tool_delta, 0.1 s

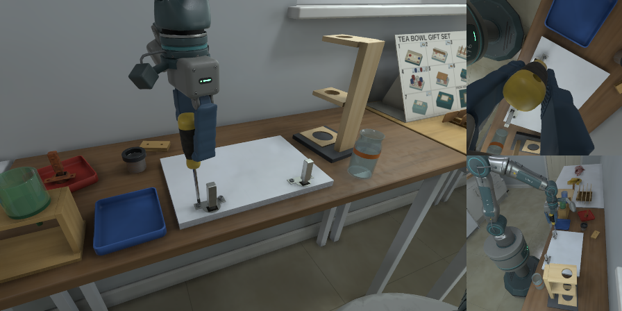R -67 218 379, 0 100 0, -53 0 85, 30. Base. Camera 378, 0 53 85, 100 -1 0

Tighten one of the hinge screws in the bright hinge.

R500500500500500441491 B500500500
